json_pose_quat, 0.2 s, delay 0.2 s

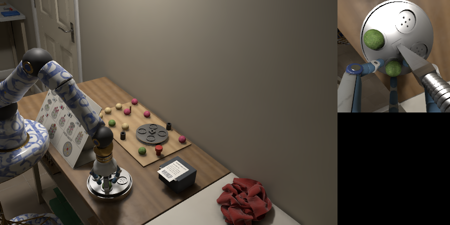R 287 -413 923, 9 5 -100, 51 -86 0, 48, tips 0 -32 146, 27 15 146, -28 16 147. Base. Camera -181 -1222 1861, 58 62 -53, 77 -64 9
{"arm": {"position": [0.287, -0.413, 0.923], "rotation": [0.011, -0.963, -0.263, -0.047], "gripper": 0.048, "thumb": [0.000, -0.032, 0.146], "index": [0.027, 0.015, 0.146], "middle": [-0.028, 0.016, 0.147]}, "base": [0.000, 0.000, 0.000]}

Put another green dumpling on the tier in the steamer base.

{"arm": {"position": [0.287, -0.414, 0.956], "gripper": 0.050, "thumb": [0.000, -0.033, 0.147], "index": [0.028, 0.016, 0.146], "middle": [-0.029, 0.017, 0.147]}}
